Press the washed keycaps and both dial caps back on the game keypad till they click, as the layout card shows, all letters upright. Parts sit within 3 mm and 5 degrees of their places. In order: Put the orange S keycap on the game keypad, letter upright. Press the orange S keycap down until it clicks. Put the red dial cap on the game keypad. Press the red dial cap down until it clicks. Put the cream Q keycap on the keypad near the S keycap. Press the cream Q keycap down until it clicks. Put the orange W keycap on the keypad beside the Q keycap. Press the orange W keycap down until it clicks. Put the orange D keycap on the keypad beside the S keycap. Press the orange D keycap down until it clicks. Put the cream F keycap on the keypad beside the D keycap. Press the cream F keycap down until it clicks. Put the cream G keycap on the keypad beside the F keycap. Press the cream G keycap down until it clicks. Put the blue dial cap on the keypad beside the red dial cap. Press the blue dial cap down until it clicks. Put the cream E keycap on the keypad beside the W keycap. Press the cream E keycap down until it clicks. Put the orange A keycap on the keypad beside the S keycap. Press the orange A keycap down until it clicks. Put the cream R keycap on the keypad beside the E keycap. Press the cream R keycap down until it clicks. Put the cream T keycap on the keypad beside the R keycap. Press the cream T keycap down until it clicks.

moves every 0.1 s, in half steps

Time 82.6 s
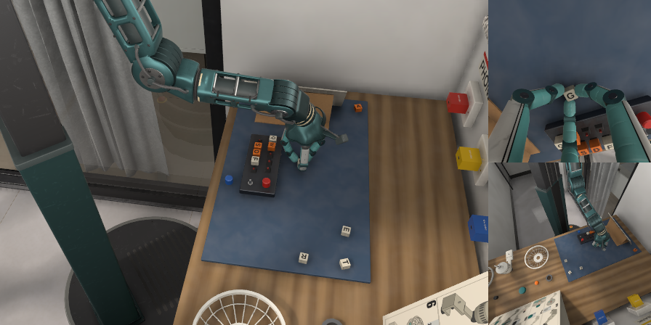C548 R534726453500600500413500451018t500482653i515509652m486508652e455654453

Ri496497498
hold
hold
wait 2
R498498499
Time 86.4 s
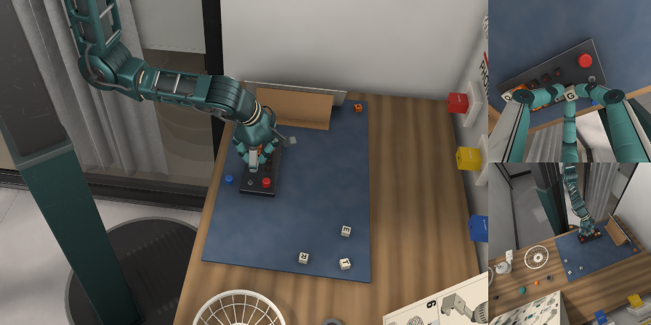C548 R505717444500600500410500457018t500482652i515509652m486508652e427657458

R500508500t500506497i497496498m504495498
R500512500i497496498m504495498
R500514500i497496499m505495498
R500512500i497496499m505495498
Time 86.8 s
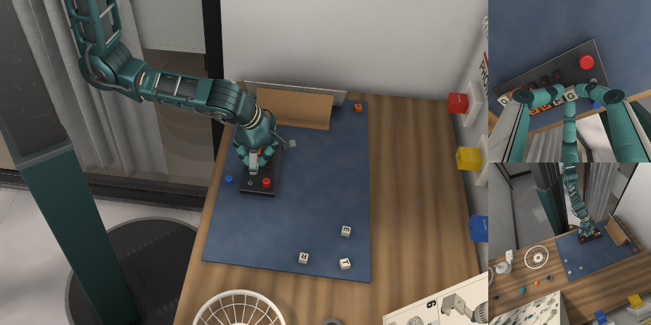C548 R505720444500600500410500457018t500483652i516509652m485508653e427657458

R500506500i497496498m505495497
R500504500t500505498i496496498m505495497
Rt500506498i496496498m506494497
Ri496496498m505495498
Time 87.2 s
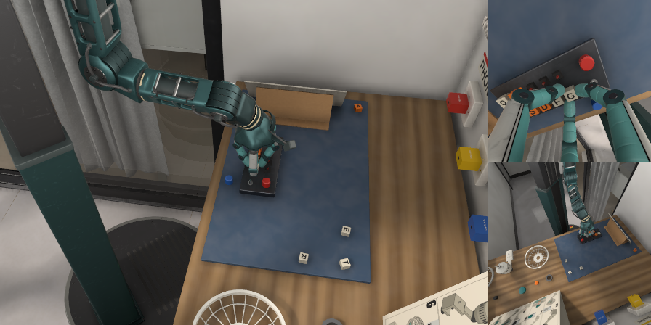C548 R505720444500600500410500457018t500482652i515509652m486508652e427657458

Ri495496497m505494497
Rt500507497i495495497m506493496
Rt500504498i497497498m504496498
Rt500501500i500500501m500499500
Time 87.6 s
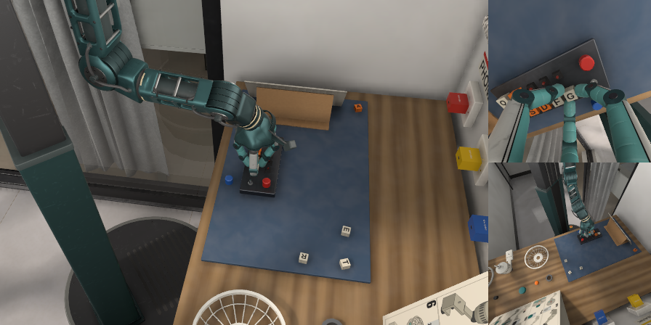C548 R505720444500600500410500457018t500482652i515509652m486508652e427657458

Rt500499500i501501500m499501500
Rt500498500i502501500m498501500
Rt500498500i502501500m498501500
Rt500498500i503502500m497501500
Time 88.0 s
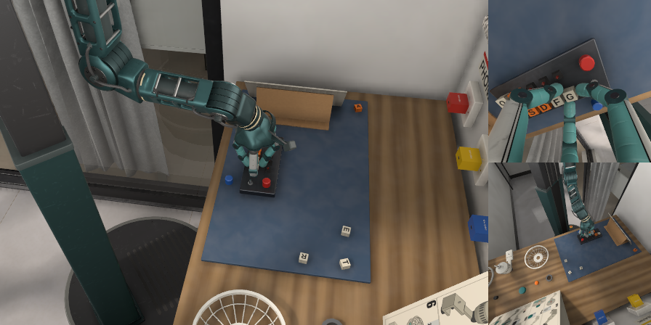C548 R505721444500600500410500457023t500480653i517510652m484509653e427657458

Rt500497500
R500498500t500498500m497502500
hold
hold
R500498500
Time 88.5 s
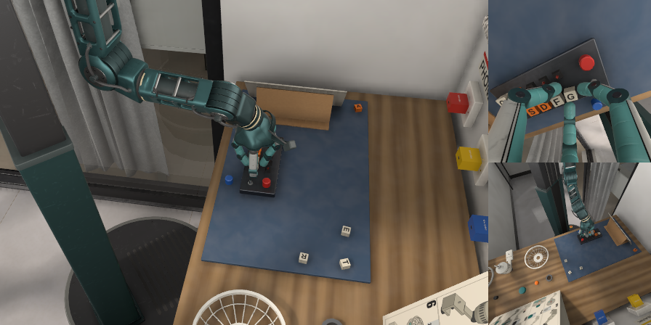C548 R505720444500600500410500457028t500477653i519511652m481511653e427657458

R500494500
R500488500
R498484499
R499484497
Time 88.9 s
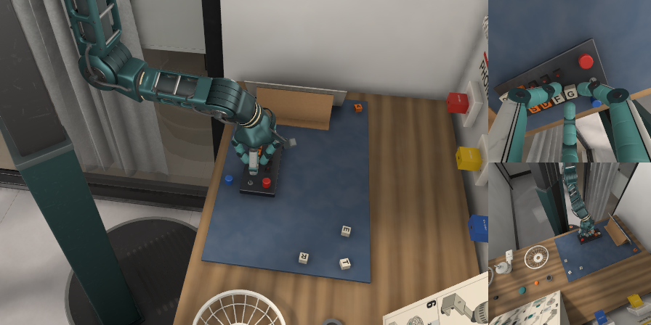C548 R505718444500600500410500457029t500477653i519511652m480511653e427657458

R499492497
hold
hold
R500498500500512500500t500503500i499499501m502499500
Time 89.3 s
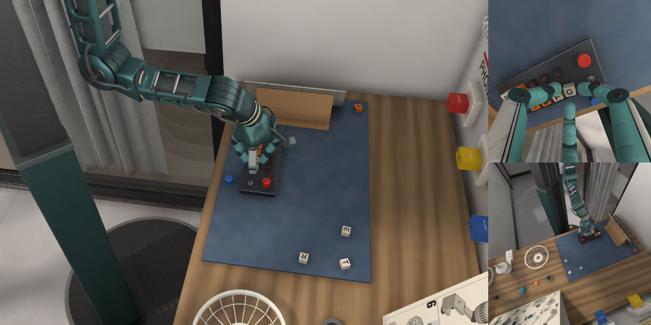C548 R505717443500600500410500457029t500477653i519511652m480511653e427657458

R499498502500522500500t500506500i497498501m505497500
R499500502500518500500i496498500
Rt500506500i495497500m505497500
R500500500t500506500i495497500m505497500
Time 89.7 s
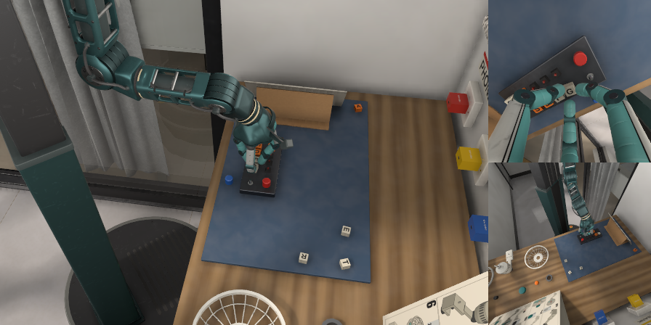C548 R505717444500600500405500468018t500484653i516509653m485509653e425657459

Rt500505500i495497500m505497500
Rt500506500i495497500m505497500
Rt500506500i495497500m505497500
Rt500506500i495497500m505497500
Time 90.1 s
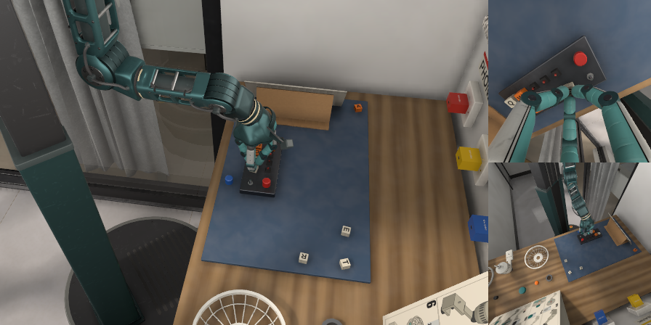C548 R505717444500600500405500468005t500491653i510506653m490506653e425657459

Rt500505499i495497499m505497499
R500504500t500502499i497498499m503498499
R500508500500498500500t500505497i494496496m506496496
R500506500500486500500i494497497
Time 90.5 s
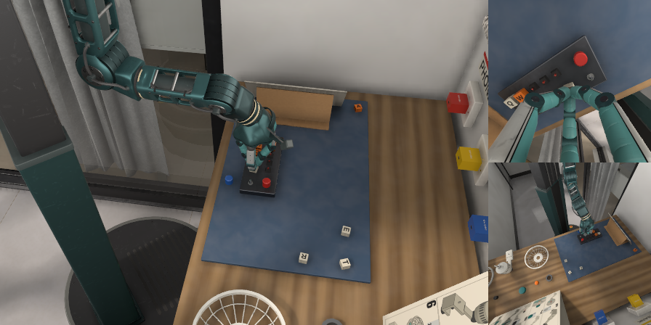C548 R505717444500600500406500467000t500493653i508504653m493504653e425657459

R500504500500474500500
R500504500500472500500t500515492i482490488m518489488
R500504500500474500500t500525484i470483475m530483475
R500504500500484500500t500530478i465480466m535480466
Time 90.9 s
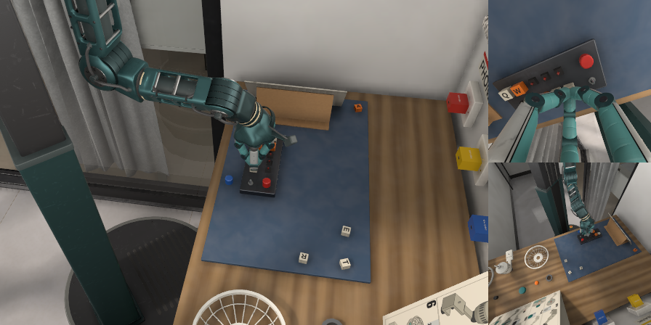C548 R505718444501600500413500450000t500494652i506503652m494503652e427657458

Ri466480467
hold
R498502499m534480467
R498504499
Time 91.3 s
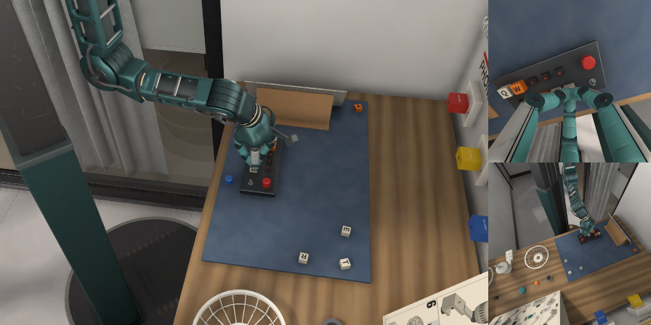C548 R505718444501600500415501448000t500494652i506503652m495503652e428657458

R496510500
R494516500499500502500
R493520502
R491524501
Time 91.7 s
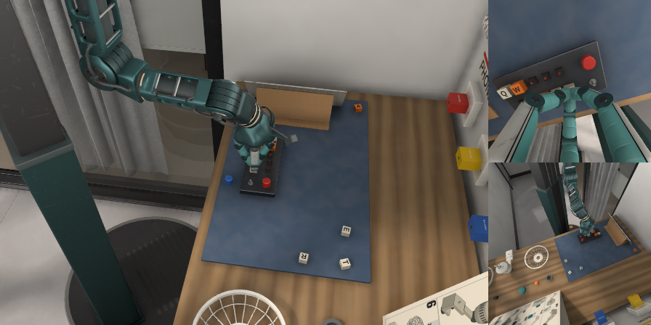C548 R505718444501600500414501448000t500495652i506503652m495503652e428657458

hold
hold
R496508500
R496494499500498500500t500529479i467481468m534481468
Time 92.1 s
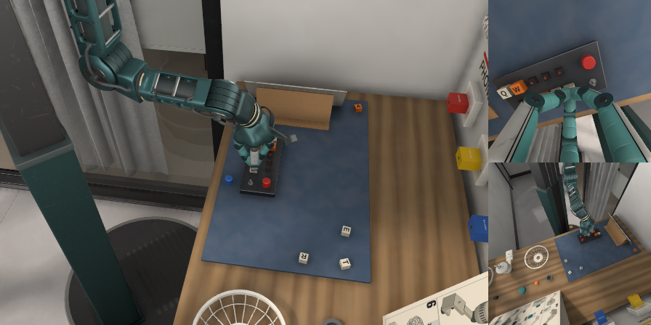C548 R505718444501600500414501448000t500495652i506503652m495503652e428657458

R490482498496496473500t500519487i476486479m524486479
R474474494488492448500t500499496i496498494m504498494
R446480485485486451500t500485500i512507500m488507500
R431490480486482471500t500484501i514508501m486508501
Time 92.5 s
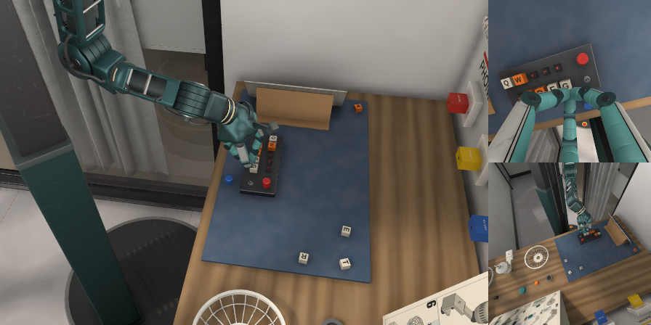C548 R501715443524597495419517444000t500492651i506504650m494504651e413654467

R445506481496482516500
R468518483508486552500
R487524484510494553500
R495526490507498533500
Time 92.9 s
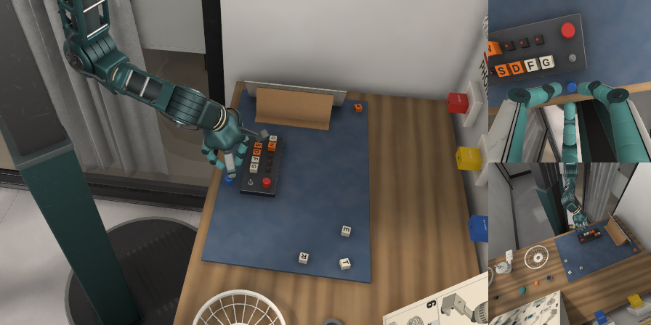C548 R490717439506600498424504435029t500478652i520511652m481511652e419655466

R496516499503500514500
R497504503500500504500
hold
hold
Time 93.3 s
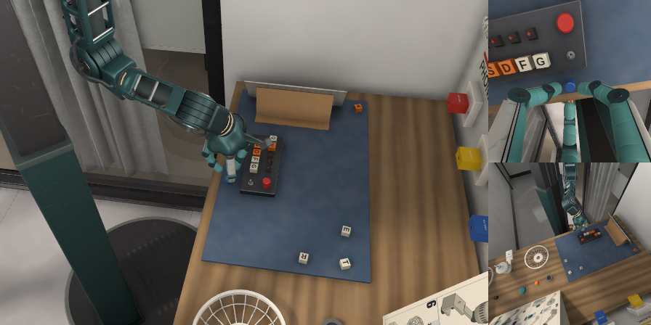C548 R489719439500600500424500435029t500477652i520511652m480511652e421656463

R503512499
R501524498
R501526498
R498522499
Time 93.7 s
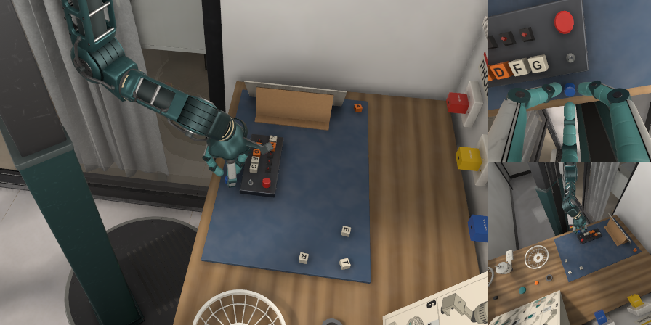C548 R490723438500600500424500434029t500477652i520511652m480511652e422656463

R499516502
R500510500t500503500i498499500m502499500
Rt500505500i496498500m504498500
Rt500505500
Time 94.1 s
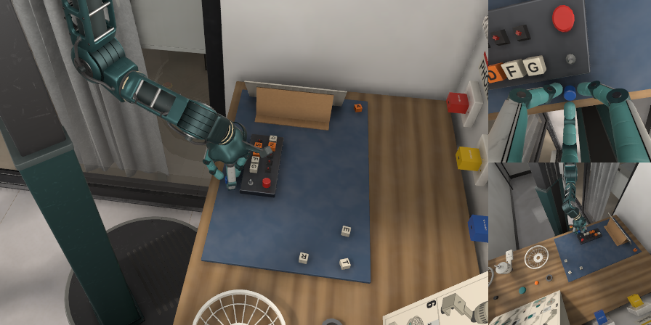C548 R490726439500600500424500434025t500480652i518511652m482511652e422656463

R500500500t500505500i496498500m504498500
Rt500505500i496498500m504498500
Rt500505500i496498500m504498500
Rt500501500i496498500m502499500
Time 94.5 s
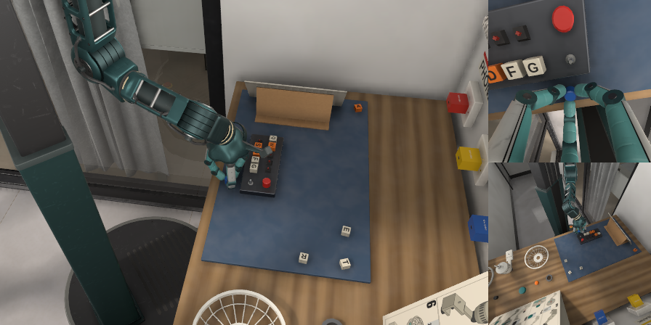C548 R490726439500600500424500435017t500485653i515509653m485509653e422656463

Rt500503498i496498498m504498498
Rt500506496i492496495m508495495
Rt500509495i489494493m512493493
Rm511494494
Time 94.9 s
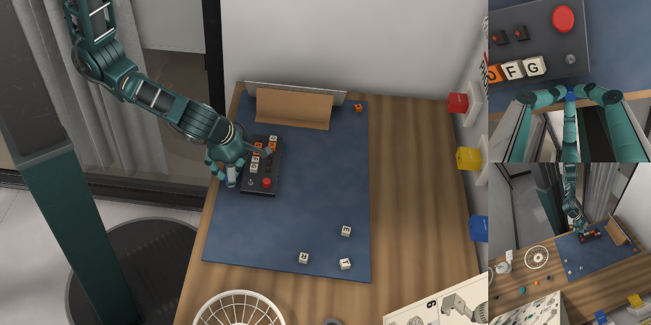C548 R490726439500600500424500435014t500486652i514508652m486508652e422656463

Ri490494495
hold
hold
hold
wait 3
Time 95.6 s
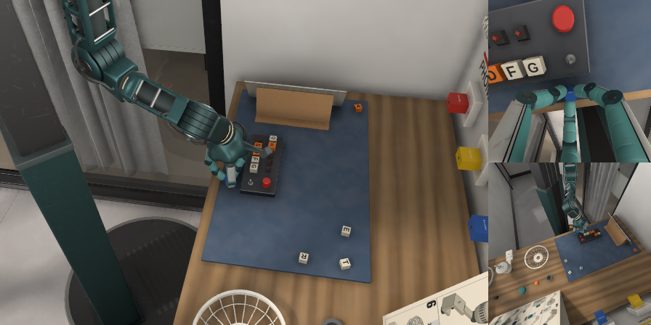C548 R490726439500600500424500435014t500486652i514508652m486508652e422656463

R500486500
R500470500500500496500
R504452500492500476500
R512442496486500458500
